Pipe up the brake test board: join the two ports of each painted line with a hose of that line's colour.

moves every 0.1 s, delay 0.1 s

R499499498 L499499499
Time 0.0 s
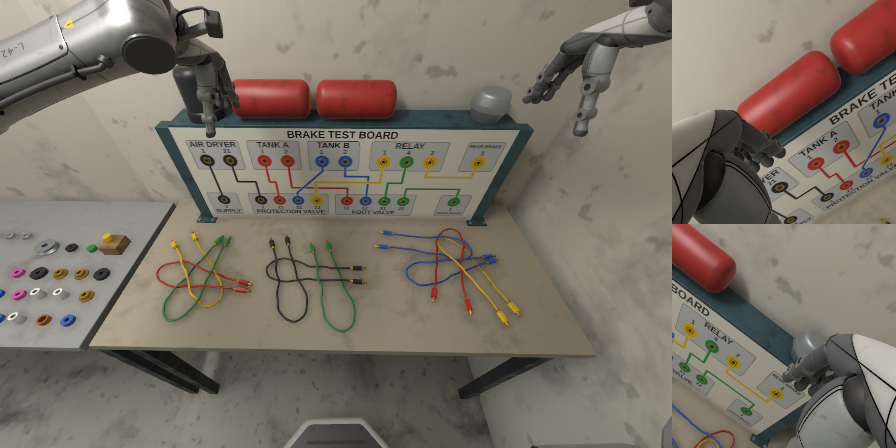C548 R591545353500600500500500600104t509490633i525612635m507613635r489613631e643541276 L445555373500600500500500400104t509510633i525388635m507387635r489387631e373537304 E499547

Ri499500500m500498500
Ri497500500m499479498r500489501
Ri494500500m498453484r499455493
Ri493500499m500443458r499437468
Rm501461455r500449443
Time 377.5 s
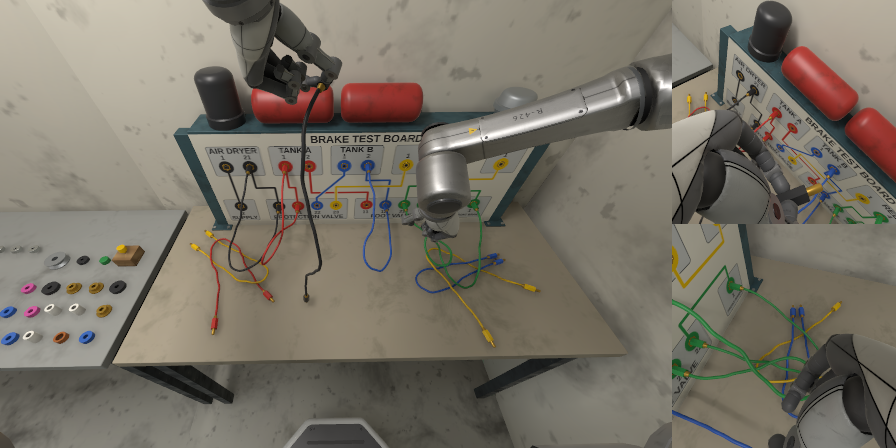C548 R549614351465583543592539500011t516531623i518571624m507547580r489544571e609517310 L494531342572560534567450446000t518461623i519438624m507452568r489454560e393501307 E499547

L443513492498498501500t502478490
L444516494498496502500t502478490e457514464
L447520496497495503500t502478490
L450523498497496503500t502478490
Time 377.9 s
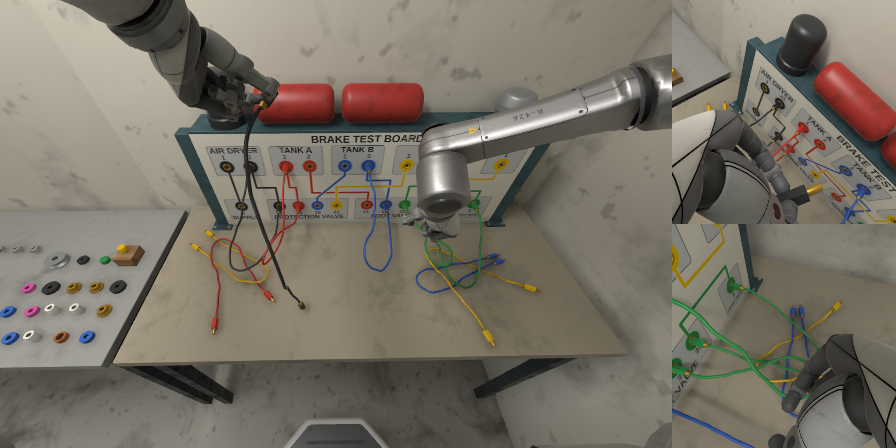C548 R549614351465583543592539500011t516531623i518571624m507547580r489544571e611517310 L470537340570562536570450450000t518461623i519438624m507452568r489454560e371508290 E499547

L451527501497496503500t502478490
L453529504497495503500t502478490
L456533506497495503500t502478490
L459537508497495503500t502478490
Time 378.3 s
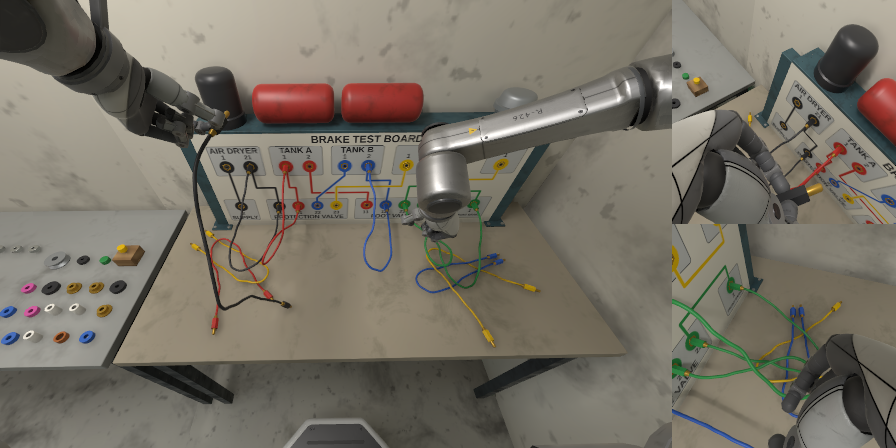C548 R549614351465583543592539500011t516531623i518571624m507547580r489544571e610517310 L452548342566565537575451455000t518461623i519438624m507452568r489454560e361514279 E499547

L463540510497495503500t502478490
L466542512497494503500t502478490
L470544515496494503500t502478490e495511497
L474545517497495502500t502478490
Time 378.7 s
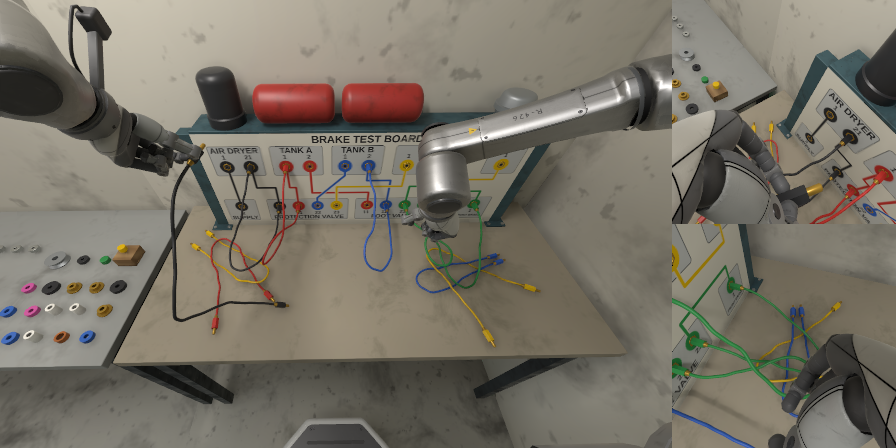C548 R549614351465583543592539500011t516531623i518571624m507547580r489544571e610517310 L436564347561569539579451463000t518461623i519438624m507452568r489454560e355520270 E499547

L477546519497495502500t502478490
L480547519497494503500t502478490
L484548522497494503500t502478490
L488549523497494502500t502478490i504522487
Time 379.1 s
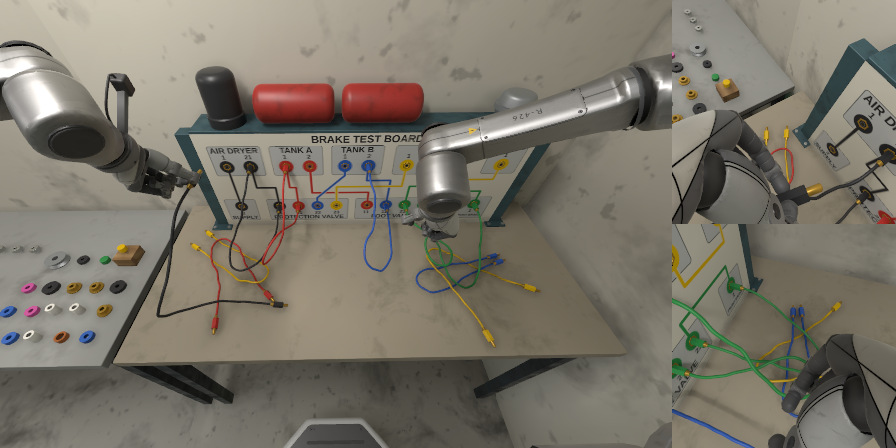C548 R549614351465583543592539500011t516531623i518571624m507547580r489544571e610517310 L425584355556573539583452471000t518461623i519438624m507452568r489454560e354526272 E499547

L491549525497494502500t502478490
L493548526497494502500t502478490i504522487e512524531
L495548527496494502500t502478490e515525533
L497547528497494502500t502478490e518526534
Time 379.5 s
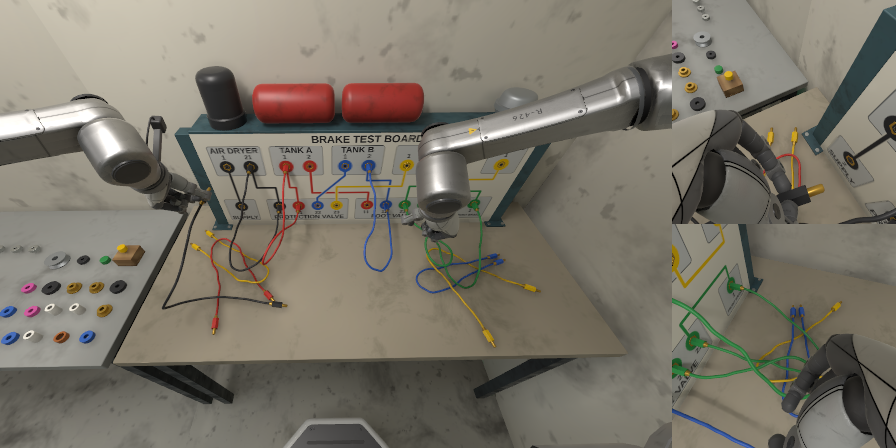C548 R549614351465583543592539500011t516531623i518571624m507547580r489544571e610517310 L420608367550577540586453481000t518461623i520438624m507452568r489454560e358538285 E499547

L499547529497494502500t502478490
L501546531497494502500t502478490
L502546532496494502500t502478490
L504545533496494502500t502478490
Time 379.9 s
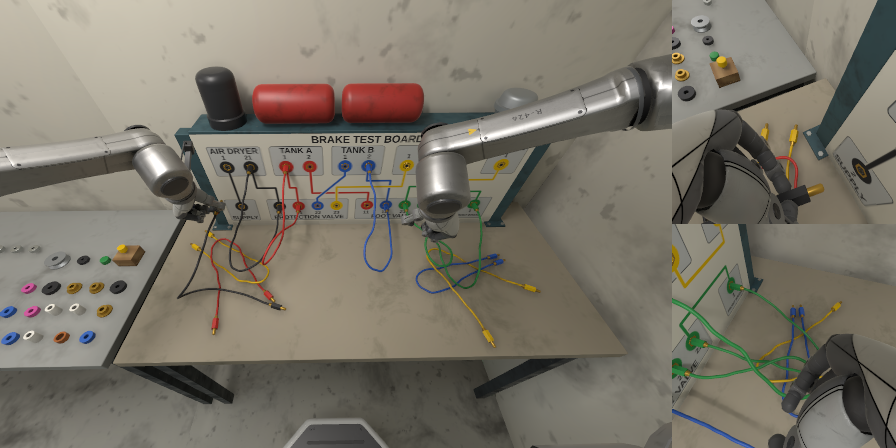C548 R549614351465583543592539500011t516531623i518571624m507547580r489544571e610517310 L419628379545580539589454491000t518461623i520438624m507452568r489454560e367550297 E499547

L505543535497494502500t503478490
L506541535497494502500t503478490
L506532530t503478490
L505520521t503478490
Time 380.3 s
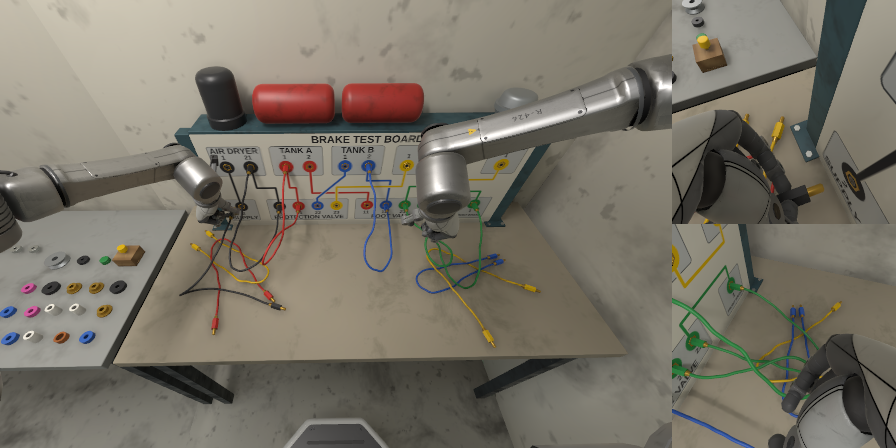C548 R549614351465583543592539500011t516531623i518571624m507547580r489544571e610517310 L420647393541584537590456500000t518461623i520438624m507452568r489454560e380562308 E499547

L503508511501499500500t503478490
Lt503478490
L502498500t503480491i503519489
Lt502486494i501514492m500499499r500499500
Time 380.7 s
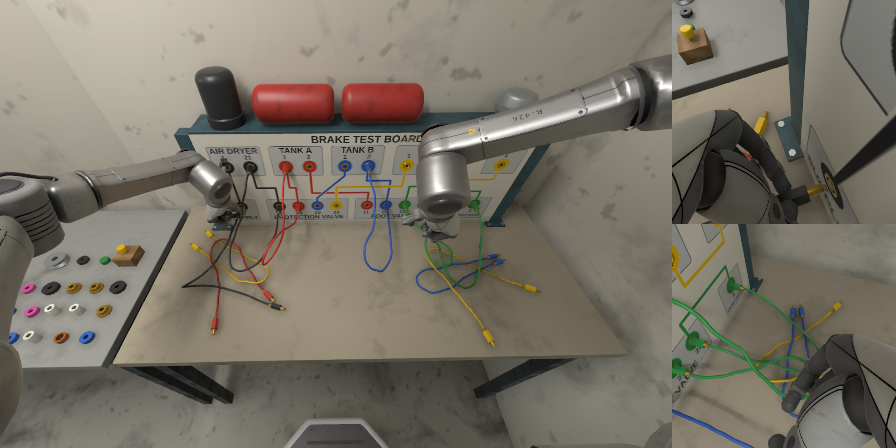C548 R549614351465583543592539500011t516531623i518571624m507547580r489544571e610517310 L420651397540584537590456501000t518461623i520438624m507452568r489454560e382564310 E499547

Lt502489496i502511495
Li502511495
hold
hold
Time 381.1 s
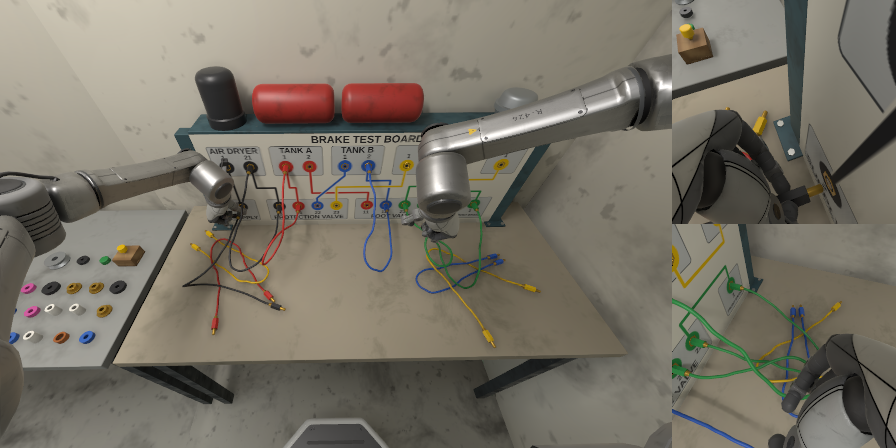C548 R549614351465583543592539500011t516531623i518571624m507547580r489544571e610517310 L420651398540583538590456501001t518461623i519438624m507451567r489453560e382564310 E499547

hold
L500498501
L500497503
L500497504
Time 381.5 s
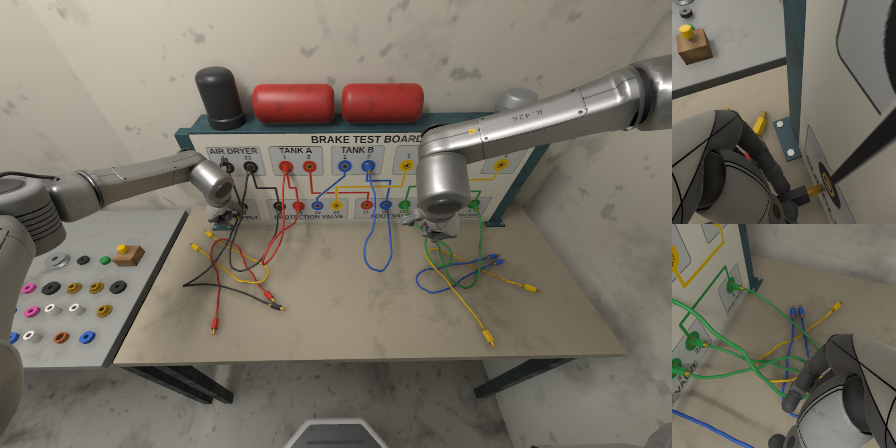C548 R549614351465583543592539500011t516531623i518571624m507547580r489544571e610517310 L420651398540583538590456501001t518461623i519438624m507451567r489453560e383564310 E499547

L500498503
L501499503
L501499503
L501498503
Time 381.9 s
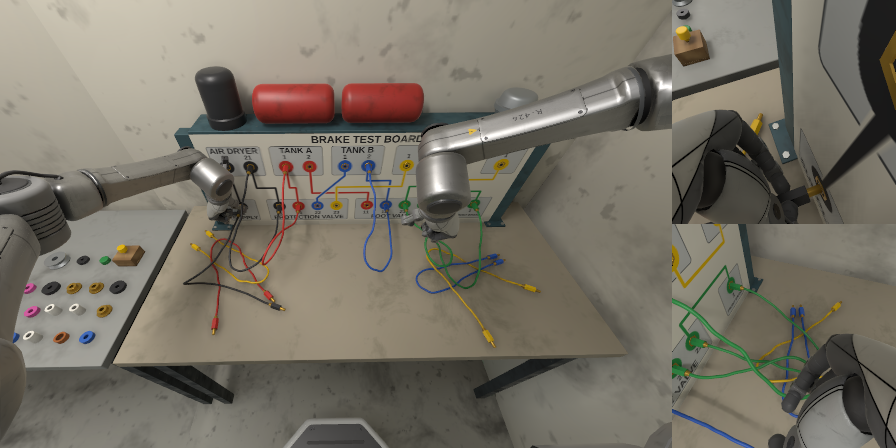C548 R549614351465583543592539500011t516531623i518571624m507547580r489544571e610517310 L420651400540583538590456501001t518461623i519438624m507451567r489453560e384564311 E499547

L500498503
Lt502487494i502513493m500500501
Lt503485493i503515492
Lt503482492i504517490
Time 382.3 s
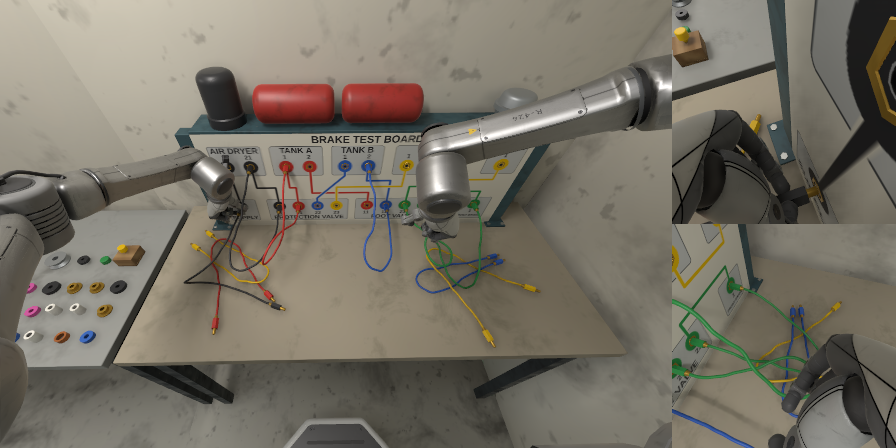C548 R549614351465583543592539500011t516531623i518571624m507547580r489544571e610517310 L420650401540584538590456501001t518461623i519438624m507451567r489453560e385565312 E499547

Lt503480491i504518489
L501499501501499500500t504475488i505523485
L501499502504498500500t505466481i507531477r500501501
L502499504506498500500t506464479i508532475
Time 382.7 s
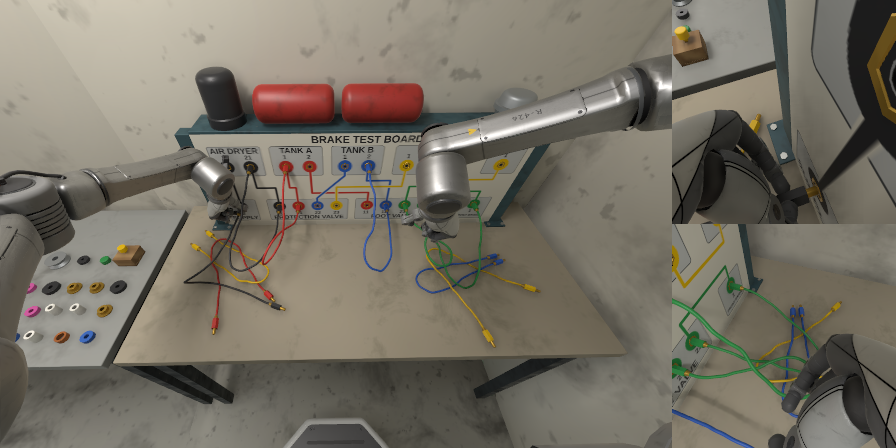C548 R549614351465583543592539500011t516531623i518571624m507547580r489544571e610517310 L420651401540583539590456501000t518461623i519438624m507451568r489453560e385565312 E499547

L501498508t506464479
L501498512502499500500t505465479r500500499
L500497514t505465479
L500497517t505465479
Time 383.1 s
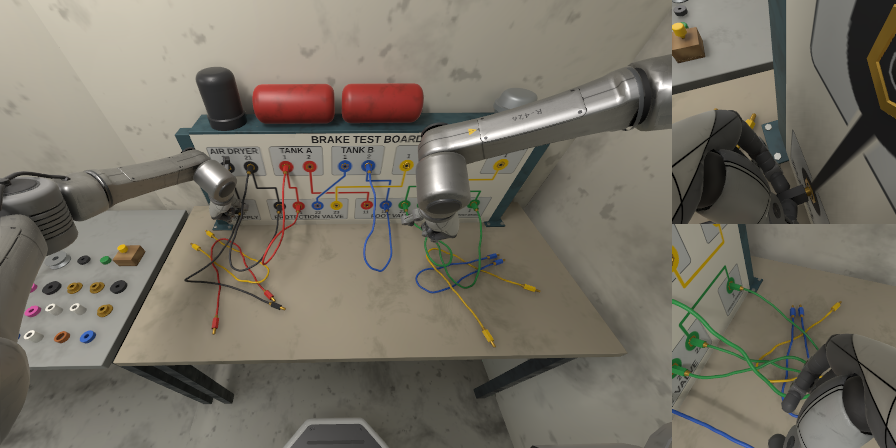C548 R549614351465583544592539500011t516531623i518571624m507547580r489544571e610517311 L421651403539582542590456501000t518460623i519437624m507451568r489454560e385565313 E499547

L500497516t505465479
L500498510t505465480i508533476
L500498505t505465480
L500498500t503473486i506526483
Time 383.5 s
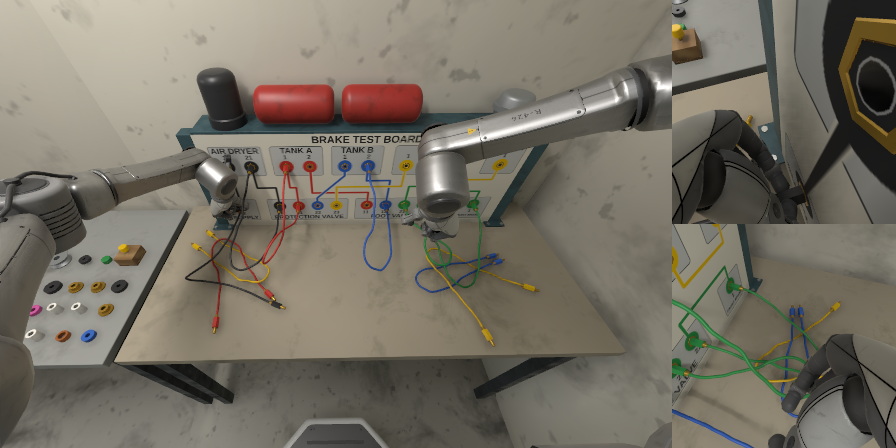C548 R549614352465583544592539500011t516531623i518571624m507547580r489544571e610518312 L421651406539582543590456501000t518460623i519437624m507451568r489454560e387566315 E499547

L500498500t501490496i502510495
L501498500t500501500i500499500
hold
Lt500501500i500499500
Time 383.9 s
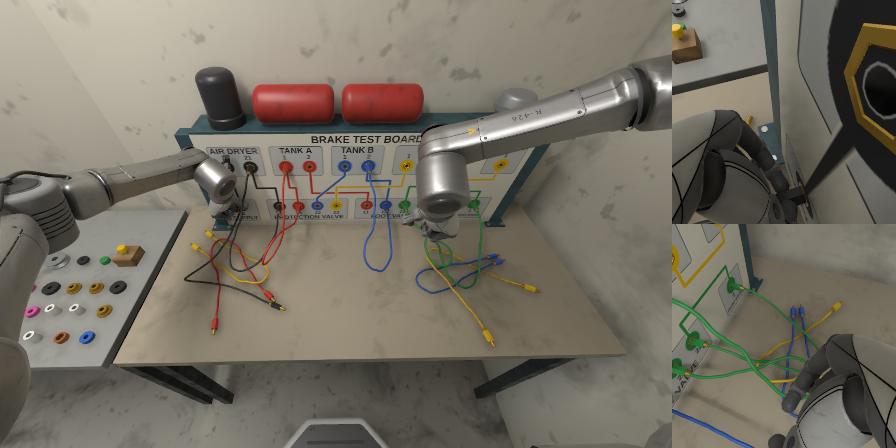C548 R549614351465583543592539500011t516531623i518571624m507547580r489544571e610518310 L421650404539581543590456501002t518461622i519436624m507451568r489454560e386565313 E499547

Lt500501500
L501499499t500503500i500498500
Lt499507500i499494500m500501503r500501503
Li499494500m500502507r500501506
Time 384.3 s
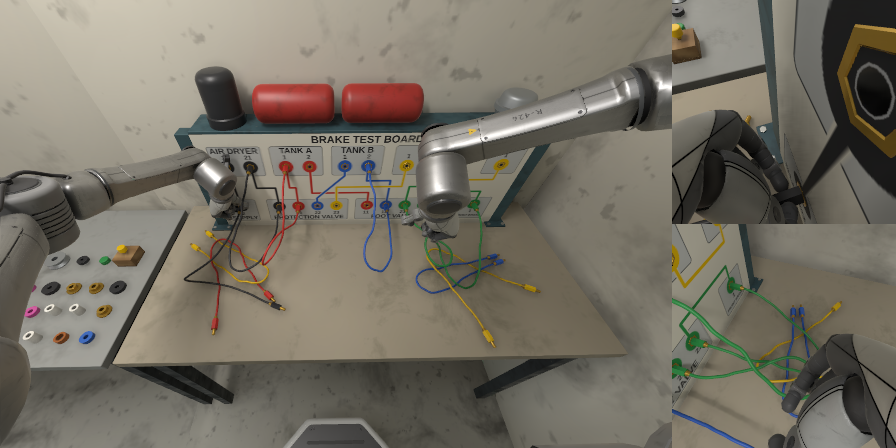C548 R549614351465583543592539500011t516531623i518571624m507547580r489544571e610517310 L421650404539581543590456501007t517465623i518433624m507451569r489454561e386565312 E499547

Lt499503500m500502508r500501506
Li500501500m500501507r500501506
Lm500500505r500501505
Lr500501504
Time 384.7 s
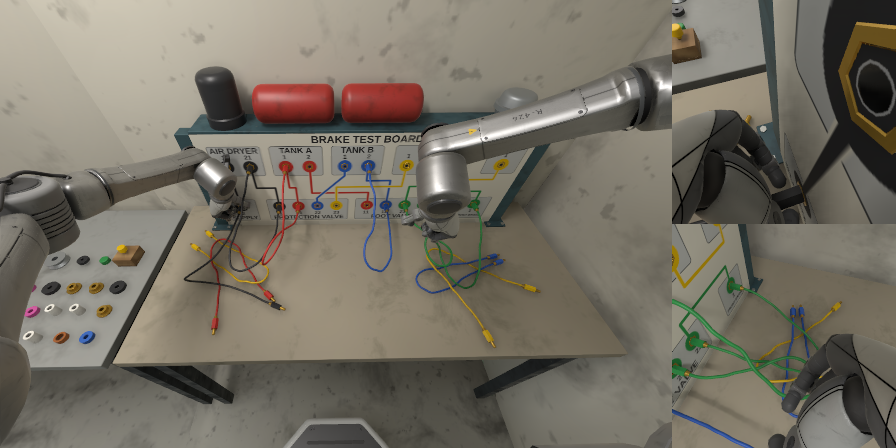C548 R549614351465583543592539500011t516531623i518571624m507547580r489544571e610517310 L421650404539581543590456501010t517468623i518430624m507453577r489456568e386565312 E499547

Lm500500502
hold
Lr500500501
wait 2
L501498500
hold
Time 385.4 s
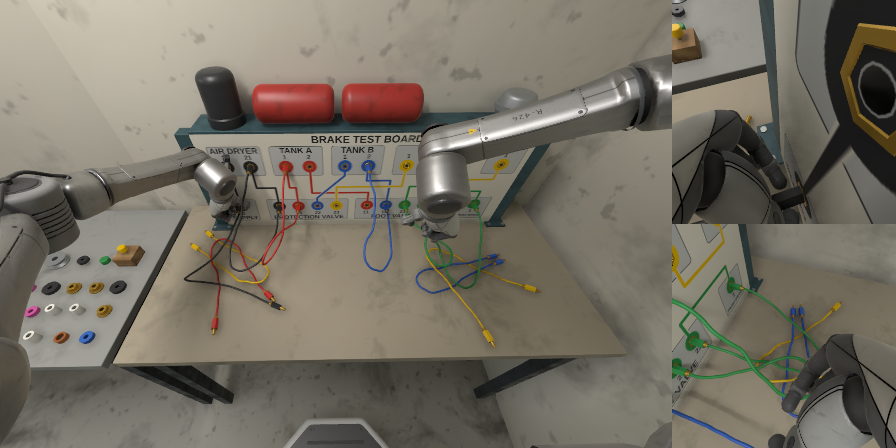C548 R549614351465583543592539500011t516531623i518571624m507547580r489544571e610517310 L421650404539581543590456501010t517468623i518431624m507453580r489456571e386565312 E499547

hold
hold
L496490492t500499500
L493482484t501494498i501505498m500500499r500500499
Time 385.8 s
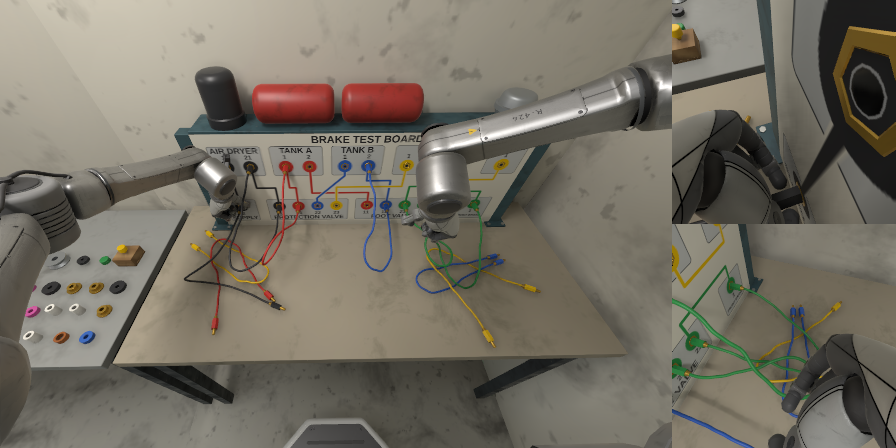C548 R549614351465583543592539500011t516531623i518571624m507547580r489544571e610517310 L420649404539581543590456501010t517468623i518431624m507453580r489456571e385564312 E499547

L494480473500504501500t500498500i500501500m500499500r500501500
L499484465500508502500t500497499i500503499r500500499
L501488465500513503500t500491498i501508497m500500498r500500498
L503491469499517504500t500501501i500500501m500500501r500500501
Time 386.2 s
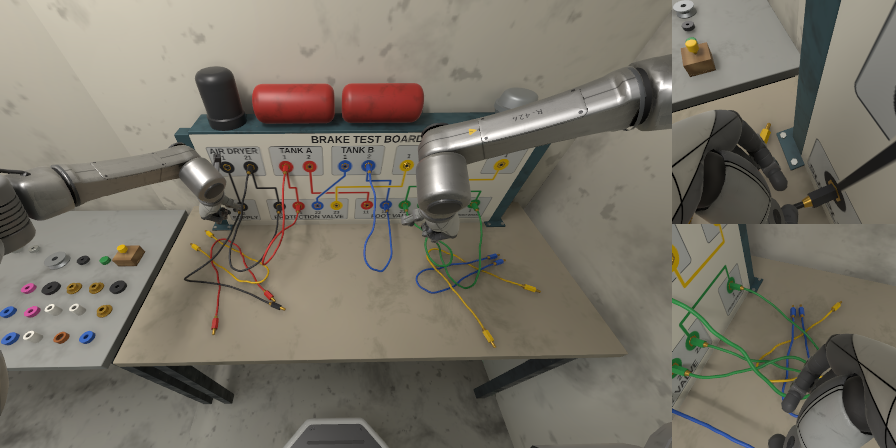C548 R549614351465583543592539500011t516531623i518571624m507547580r489544571e610517310 L419643393540582541591458494005t517464622i518434623m507453580r489457571e377559307 E499547

L504494472499519504500t499503501r500500501
L505495473500520504500i499496502
L505495473501519504500
L505495473501519504500
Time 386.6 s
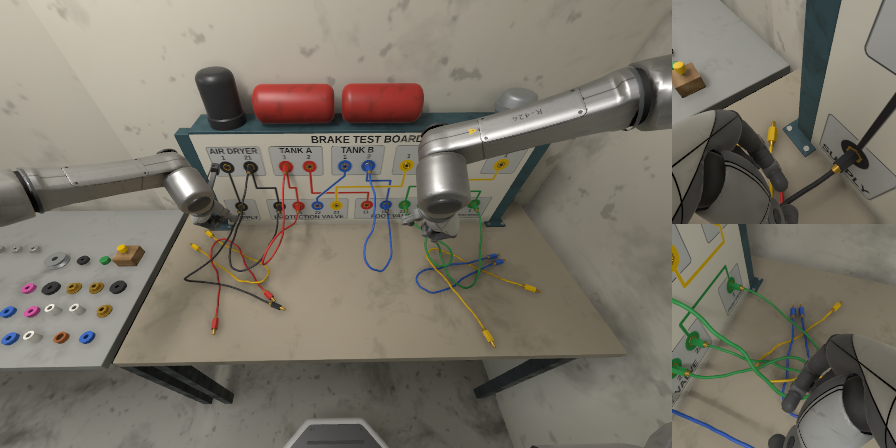C548 R549614351465583543592539500011t516531623i518571624m507547580r489544571e610517310 L420641382545584530588464470006t517465622i518433624m507453580r489457571e369554300 E499547

L506497474501519504500
L507498475501519504500
L508500476502519503500
L507500476502519503500e493493490
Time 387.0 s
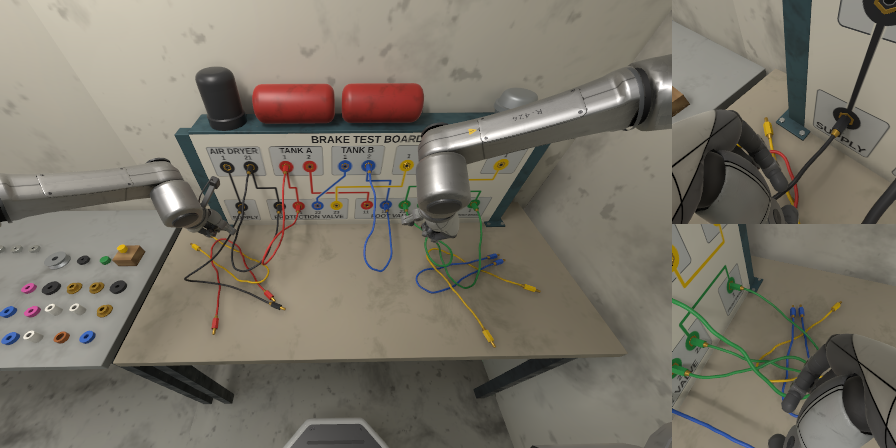C548 R549614351465583543592539500011t516531623i518571624m507547580r489544571e610517310 L423640371546587519579470446006t517465622i518433624m507453580r489457571e364551294 E499547

L507501476502519503500
L508501477502519503500
L508503478503519503500
L508504478503519503500
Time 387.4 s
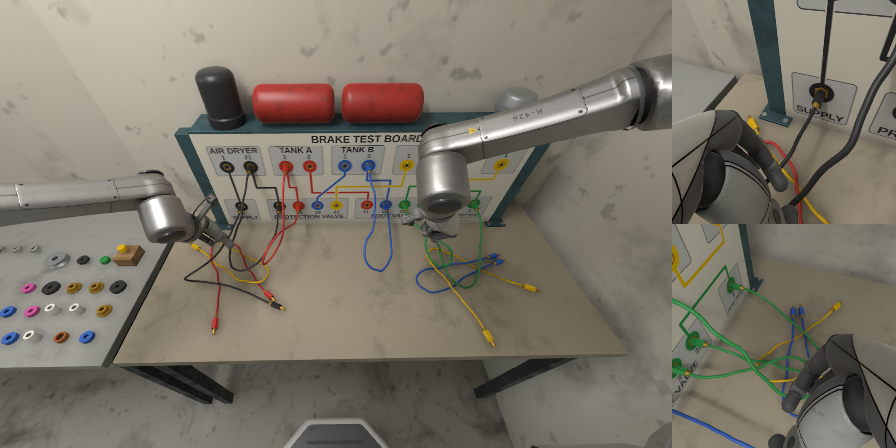C548 R549614351465583543592539500011t516531623i518571624m507547580r489544571e610517310 L426641360546588509560476423006t517465622i518433624m507453580r489457571e360548288 E499547

L508505479503519502500
L509505481504518502500
L508507482504519502500
L508508482504519501500
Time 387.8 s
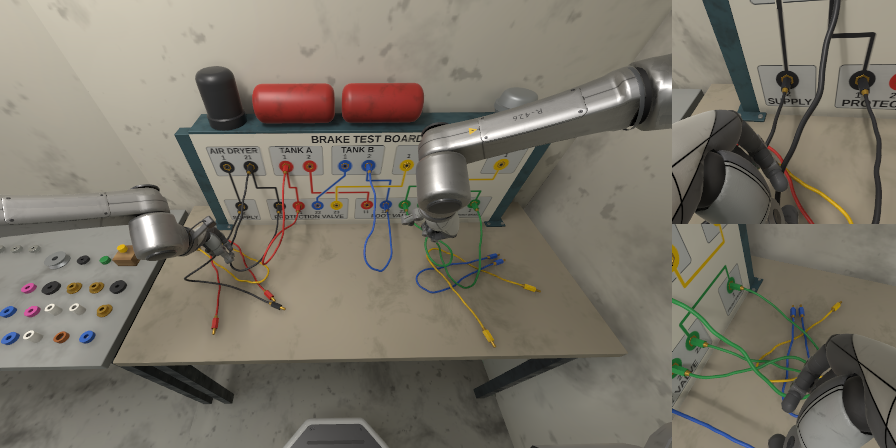C548 R549614351465583543592539500011t516531623i518571624m507547580r489544571e610517310 L429644352544590501538483409006t517465622i518433624m507453580r489457571e357547285 E499547

L508509483504519501500
L508510483504518501500
L507510485504518501500
L507511487504519500500
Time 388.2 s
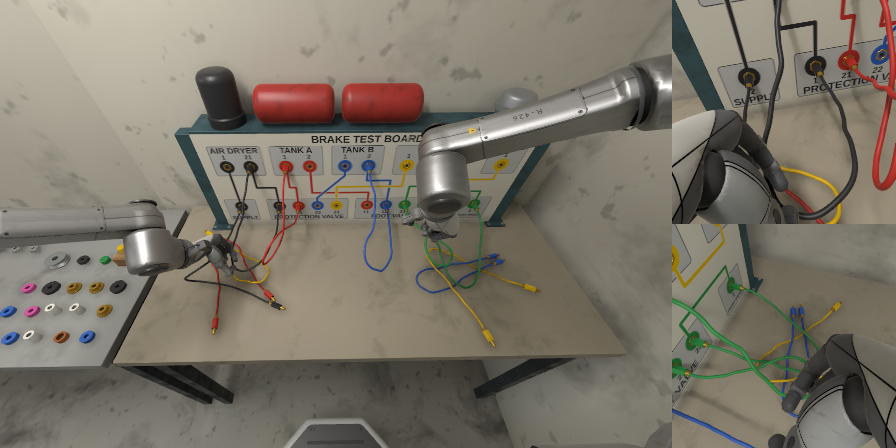C548 R549614351465583543592539500011t516531623i518571624m507547580r489544571e610517310 L431648346542591496516488402006t517465622i518433624m507453580r489457571e357548283 E499547

L507513489504519500500
L506514489504519500500
L506515490504518499500
L505516492504518499500
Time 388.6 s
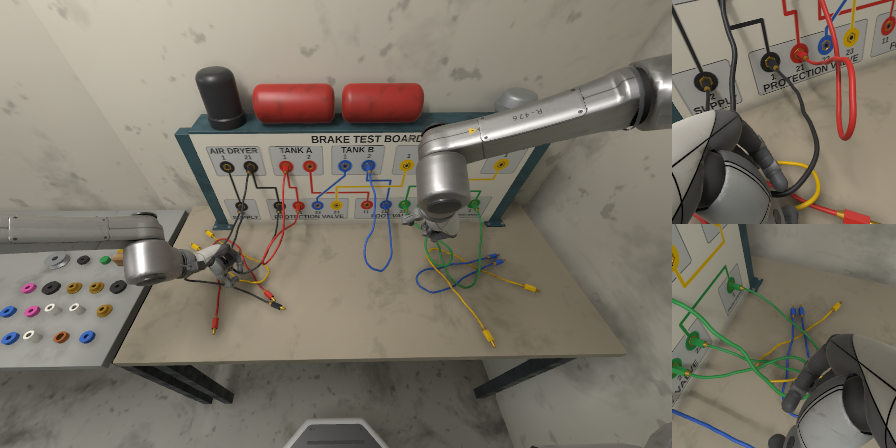C548 R549614351465583543592539500011t516531623i518571624m507547580r489544571e610517310 L434654341540591489485495401006t517465622i518433624m507453581r489457571e359548286 E499547

L504517493504519499500
L503518494504518499500m499500499
L502520494502512499500
L501520494500506500500i501504499m500501499
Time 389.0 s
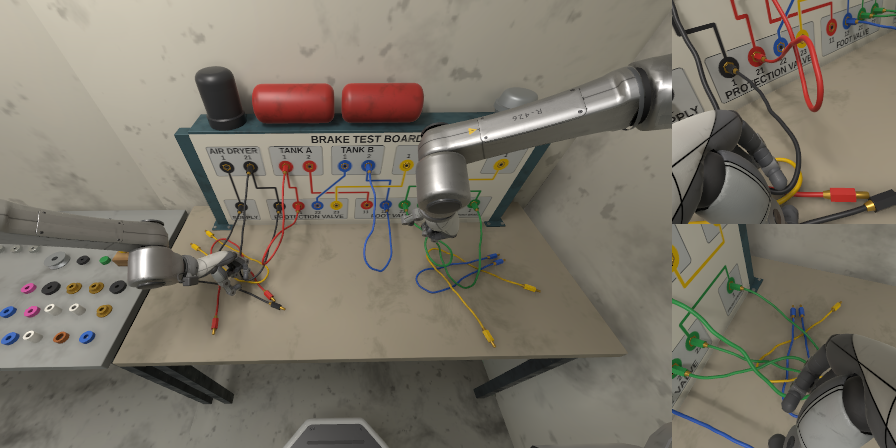C548 R549614351465583543592539499011t516531623i518571624m507547580r489544571e610517310 L435661340538591485463501407008t517465622i518430625m506452581r489457571e364546294 E499547

L500515494
L500509493499500500500i501508498
Li501510498
L500505493i502511497
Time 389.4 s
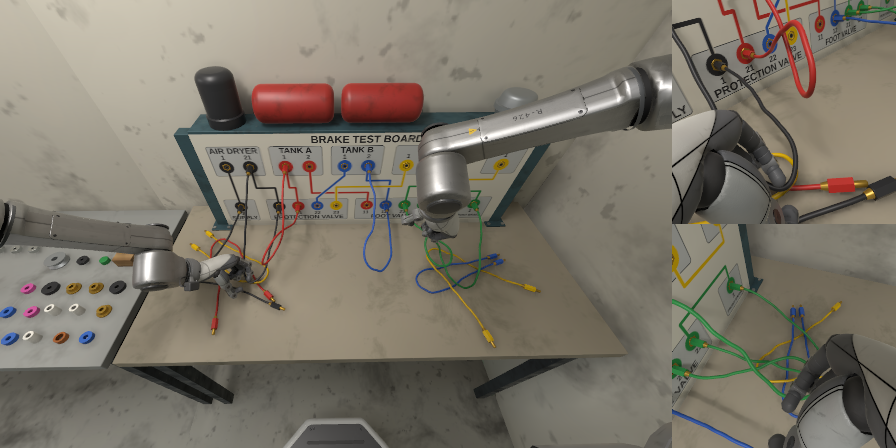C548 R549614351465583543592539500011t516531623i518571624m507547580r489544571e610517310 L435664340538592485460502409009t517465622i517427625m506452581r489457571e365549296 E499547

L502507492i502512497
L511520487497498500500i502514496m501502498
L519532481496498500500i502514496
L515535481495498500500i503516496
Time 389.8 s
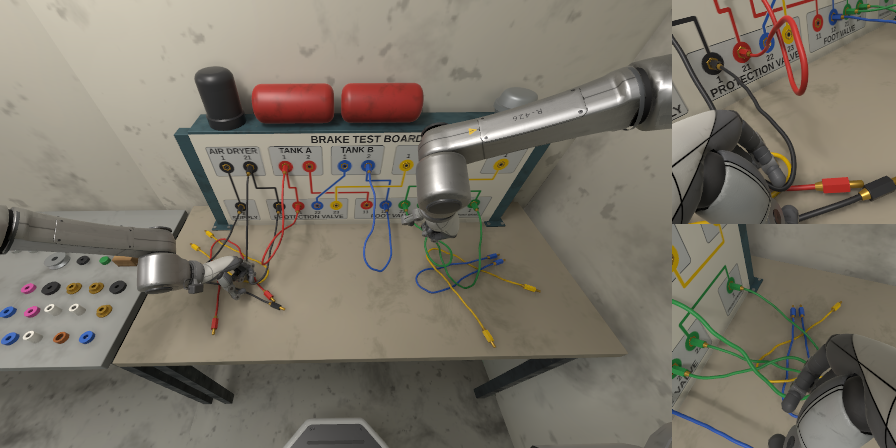C548 R549614351465583543592539500011t516531623i518571624m507547580r489544571e610517310 L438667339538592486460502408010t517465622i517425625m506453581r489457571e365551295 E499547

L506530483t500498500i501509497m501500500
L501523484t501495500i500497500m500499501
Li499497502
Lt501495500
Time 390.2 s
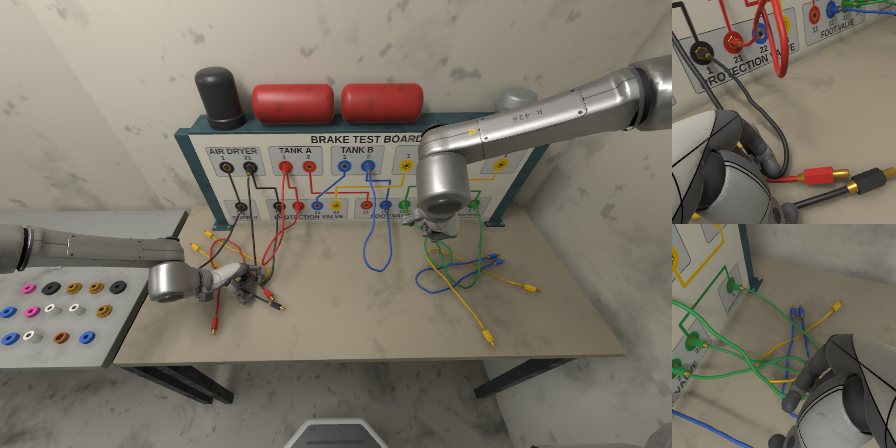C548 R549614351465583543592539500011t516531623i518571624m507547580r489544571e610517310 L440672338538591487461503408014t518462622i517410622m507454580r489457571e364560294 E499547

Lt501495500
Lt501495500
Lt501495500
Lt501495500i500514502
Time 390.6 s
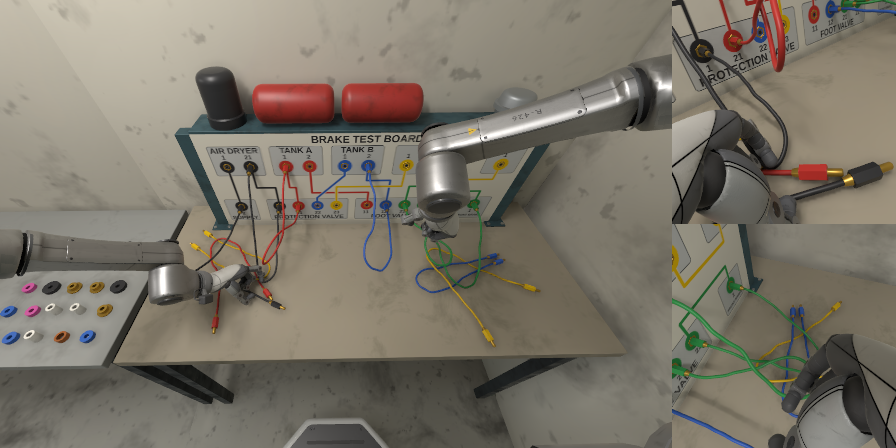C548 R549614351465583543592539500011t516531623i518571624m507547580r489544571e610517310 L440672338539591487461503408012t519455622i516402623m507453580r489457571e363562292 E499547

Lt501495500
Lt500499499i500517500
Lt500495498i501523499m500500498r500500498
Lt500499500i500516502m499500500r500500501
